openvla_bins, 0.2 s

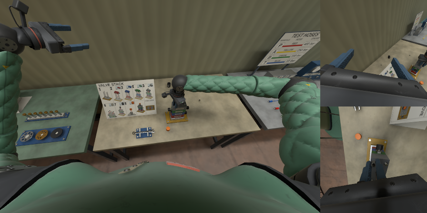R 105 -7 740, 0 56 83, -45 -74 50, 14. L -361 -300 461, 53 -48 69, 71 70 -6, 110. Base. Head 1 55. Camera 809, 0 -57 -82

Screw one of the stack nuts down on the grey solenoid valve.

128 127 128 128 128 129 26 128 128 128 128 128 128 255 128 128 128 128 128
